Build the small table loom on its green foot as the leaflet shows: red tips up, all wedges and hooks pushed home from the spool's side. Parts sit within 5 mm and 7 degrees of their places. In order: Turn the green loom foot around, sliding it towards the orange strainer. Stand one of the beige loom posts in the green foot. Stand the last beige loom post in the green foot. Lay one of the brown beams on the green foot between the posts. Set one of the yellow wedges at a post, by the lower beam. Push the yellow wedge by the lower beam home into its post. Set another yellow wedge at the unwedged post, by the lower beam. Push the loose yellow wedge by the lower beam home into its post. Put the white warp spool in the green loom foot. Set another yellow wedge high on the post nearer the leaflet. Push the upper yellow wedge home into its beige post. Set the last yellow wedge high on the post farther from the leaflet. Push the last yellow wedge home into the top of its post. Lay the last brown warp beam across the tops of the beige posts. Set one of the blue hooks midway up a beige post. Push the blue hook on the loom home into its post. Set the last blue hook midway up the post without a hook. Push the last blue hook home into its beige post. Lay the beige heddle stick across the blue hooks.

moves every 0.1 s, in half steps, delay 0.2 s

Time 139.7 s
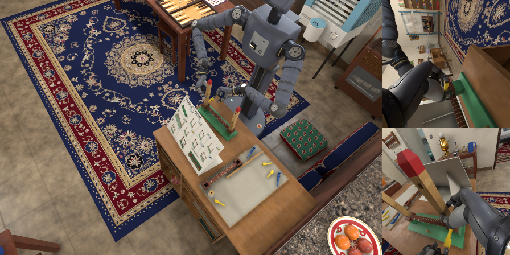C560 R545830506551556435422499437006t517533624i516563625m506545563r490543556l478542551e528792631 L564851514437565457557502418012t515472624i515434625m506457570r490460564l478460557e642788450

R509514505t502533482 L483502481m500500502
Li499499501m500500502
Rt502531484i508456477 L487502486m500499502
Li498497501
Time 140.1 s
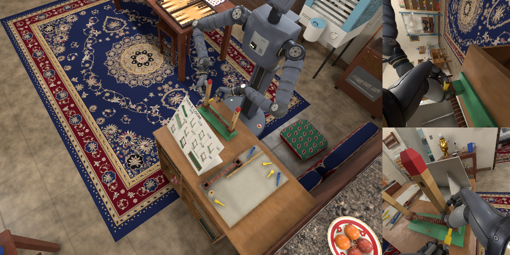C560 R545830507551557435422499438004t517537623i516567626m506545563r490543556l478542551e529793632 L563852513437565458557502418011t515472624i516435625m506457573r490460566l478460559e642788449

hold
R509514505 L484502483i497496501
R510514507 L478502481i497496501
R510514507 Li497496501
Rt501529485i508455476
